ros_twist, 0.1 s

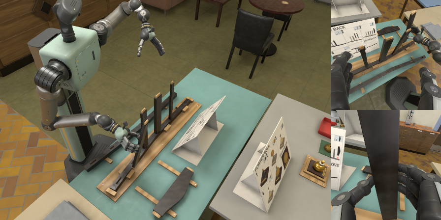R 534 -237 255, 94 -16 -29, -9 -97 23, 39, tips 0 -28 144, 23 28 146, 0 28 146, -23 28 146. L 422 233 527, 42 -60 -68, -74 -66 13, 126, tips 0 76 145, 23 -74 147, 0 -74 147, -23 -74 147. Base. Camera 914 -977 1375, -21 67 -71, 94 33 3

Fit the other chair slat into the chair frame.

right_twist: {linear: {x: -0.126, y: 0.028, z: -0.022}, angular: {x: 0.49, y: -0.41, z: -0.23}}
right_gripper: {position: 0.024}
right_thumb: {thumb_x: 0.000, thumb_y: 0.000, thumb_z: 0.000}
right_index: {index_x: 0.000, index_y: 0.000, index_z: 0.000}
right_middle: {middle_x: 0.000, middle_y: 0.000, middle_z: 0.000}
right_ring: {ring_x: 0.000, ring_y: 0.000, ring_z: 0.000}
left_twist: {linear: {x: 0.000, y: 0.000, z: 0.000}, angular: {x: 0.00, y: 0.00, z: 0.00}}
left_gripper: {position: 0.126}
left_thumb: {thumb_x: 0.000, thumb_y: 0.000, thumb_z: 0.000}
left_index: {index_x: 0.000, index_y: 0.000, index_z: 0.000}
left_middle: {middle_x: 0.000, middle_y: 0.000, middle_z: 0.000}
left_ring: {ring_x: 0.000, ring_y: 0.000, ring_z: 0.000}
cmd_vel: {linear: {x: 0.000, y: 0.000}, angular: {z: 0.00}}
